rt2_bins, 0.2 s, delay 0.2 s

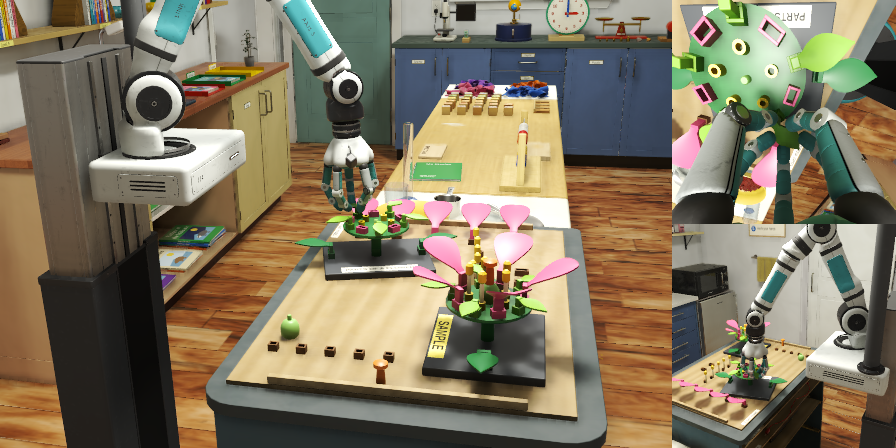R 416 166 120, 6 -1 -100, -79 61 -5, 36, tips 0 -26 146, 16 -6 143, 16 21 147, -16 21 147, -17 -6 143. Base. Camera 770 -1396 634, -23 92 -33, 97 23 -3

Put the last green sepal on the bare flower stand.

0 128 128 129 128 128 128 194 128 123 130 131 128 129 133 134 131 123 134 131 124 127 129 128 128 128
